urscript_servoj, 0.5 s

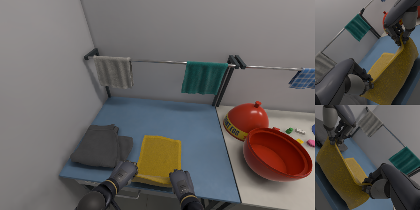R joints 5 38 -71 130 -39 -71 65, 346 -71 927, 39 0 -92, 89 27 38, 0, tips 17 44 124, 23 55 127, 2 50 125, -13 47 122, -28 49 109. L joints -25 21 -21 131 7 -41 -5, 372 101 938, 38 -11 -92, -77 52 -38, 0, tips 16 -37 126, 22 -51 126, 4 -49 125, -12 -47 122, -28 -49 110. Torso joints 834. Base. Head 0 42. Camera 133 0 1553, 74 0 -67, 0 -100 0
servoj([0.0820, 0.6606, -1.2341, 2.2602, -0.6845, -1.2353, 1.1430]) # right
rq_move(255) # right
set_thumb([0.017, 0.044, 0.124]) # right
set_index([0.023, 0.055, 0.127]) # right
set_middle([0.002, 0.050, 0.125]) # right
set_ring([-0.013, 0.047, 0.122]) # right
set_little([-0.028, 0.049, 0.109]) # right
servoj([-0.4349, 0.3659, -0.3580, 2.2890, 0.1156, -0.7107, -0.0789]) # left
rq_move(255) # left
set_thumb([0.016, -0.037, 0.126]) # left
set_index([0.022, -0.051, 0.126]) # left
set_middle([0.004, -0.049, 0.125]) # left
set_ring([-0.012, -0.047, 0.122]) # left
set_little([-0.028, -0.049, 0.110]) # left
set_torso([0.834])
set_base([0.000, 0.000, 0.0000])
set_head([0.0002, 0.7340])

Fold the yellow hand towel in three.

servoj([0.2553, 0.6536, -1.1482, 2.2273, -0.1694, -1.2857, 1.0011]) # right
set_thumb([0.020, 0.078, 0.106]) # right
set_index([0.019, 0.030, 0.115]) # right
set_middle([0.005, 0.040, 0.120]) # right
servoj([-0.1534, 0.3299, -0.4028, 2.1992, 0.2491, -1.1430, -0.0541]) # left
set_thumb([0.020, -0.079, 0.105]) # left
set_index([0.019, -0.030, 0.116]) # left
set_middle([0.005, -0.041, 0.120]) # left
set_ring([-0.012, -0.048, 0.122]) # left
set_base([0.000, 0.000, 0.0006])
